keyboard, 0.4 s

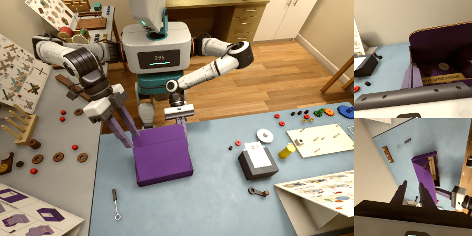R -143 491 276, 36 87 -33, 25 25 94, 41. L 40 664 346, 19 47 -86, -98 0 -21, 2. Base. Camera 771, 1 81 59, 100 -1 0

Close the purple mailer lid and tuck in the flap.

R> d78 f25 w13 i1 q22 j3 z36 L> x2
